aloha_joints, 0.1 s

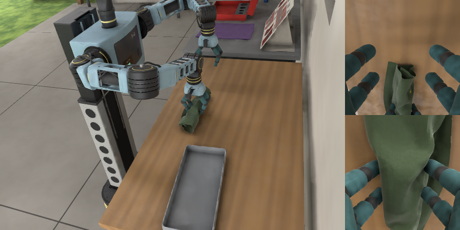R joints 98 20 -108 105 -86 73 84, 397 -13 40, 0 1 -100, -100 0 0, 42, tips 18 -28 131, 19 30 131, -19 29 132, -19 -27 131. L joints 101 63 -93 124 -82 92 61, 393 214 141, 0 -1 -100, 100 0 0, 58, tips 19 37 131, 19 -37 131, -19 -37 131, -19 37 131. Torso joints 678. Base. Camera 730 -938 797, -34 70 -62, 93 35 -11
[1.762, 1.094, -1.622, 2.158, -1.431, 1.614, 1.062, 0.52, 0.019, 0.037, 0.131, 0.019, -0.037, 0.131, -0.019, -0.037, 0.131, -0.019, 0.037, 0.131, 1.717, 0.341, -1.882, 1.839, -1.506, 1.276, 1.466, 0.38, 0.018, -0.028, 0.131, 0.019, 0.030, 0.131, -0.019, 0.029, 0.132, -0.019, -0.027, 0.131, 0.678, 0.000, 0.000, 0.000]

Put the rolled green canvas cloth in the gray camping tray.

[1.762, 1.095, -1.622, 2.160, -1.432, 1.613, 1.064, 0.52, 0.019, 0.037, 0.131, 0.019, -0.038, 0.131, -0.019, -0.037, 0.131, -0.019, 0.037, 0.131, 1.748, 0.381, -1.861, 1.857, -1.475, 1.305, 1.440, 0.24, 0.018, -0.022, 0.130, 0.019, 0.019, 0.129, -0.019, 0.019, 0.129, -0.019, -0.018, 0.130, 0.678, 0.000, 0.000, 0.000]
